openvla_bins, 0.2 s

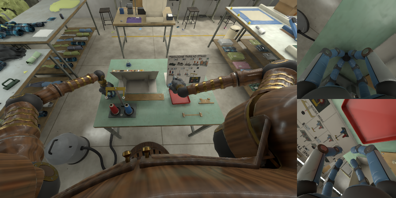R 246 -150 938, 4 -35 94, -97 20 11, 45, tips 0 -32 179, 32 0 179, 0 32 179, -32 0 179. L -381 -34 1005, 0 52 85, 1 -85 52, 22, tips 0 21 178, 21 0 178, 0 -21 178, -21 0 178. Base. Head -11 58. Camera 862, 0 -52 -85

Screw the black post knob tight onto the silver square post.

128 128 128 128 128 128 58 128 128 128 128 128 128 128 128 128 128 128 128 128 126 125 128 128 128 10 128 128 128 128 128 128 128 128 128 128 128 128 128 128 128 128 128
